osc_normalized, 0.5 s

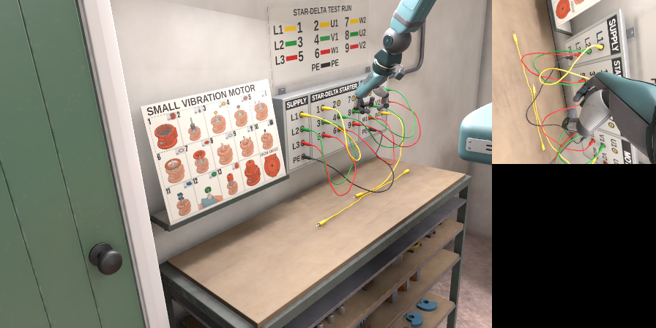R 499 -93 1171, -4 -43 -90, 87 42 -24, 9, tips 17 30 106, 17 65 108, 6 43 74. Camera -183 1025 1472, 72 -61 -33, -66 -74 -9

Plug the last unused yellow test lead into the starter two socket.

[-0.164, 0.722, -0.165, 0.468, -0.137, -0.405, 0.80, 0.000, 0.000, 0.000, 0.000, 0.000, 0.000, 0.000, 0.000, 0.000]
